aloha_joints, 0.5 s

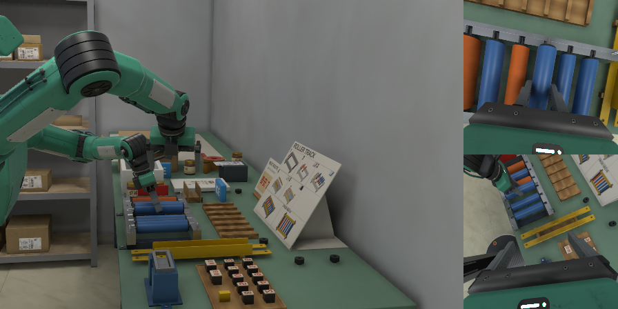R joints -50 146 57 110 -50 43 -21, 549 -46 282, 12 51 -85, 97 -23 0, 110. L joints 56 55 -61 126 -124 91 63, 530 250 87, 35 0 -94, 1 -100 0, 37. Torso joints 609. Base. Camera 380 -1532 600, 21 96 -19, 98 -21 3
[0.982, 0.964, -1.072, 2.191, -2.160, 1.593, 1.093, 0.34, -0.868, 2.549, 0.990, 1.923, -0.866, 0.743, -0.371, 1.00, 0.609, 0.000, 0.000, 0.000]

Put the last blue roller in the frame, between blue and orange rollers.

[0.959, 0.967, -1.113, 2.174, -2.203, 1.546, 1.106, 0.25, -0.868, 2.549, 0.990, 1.923, -0.865, 0.744, -0.372, 1.00, 0.609, 0.000, 0.000, 0.000]
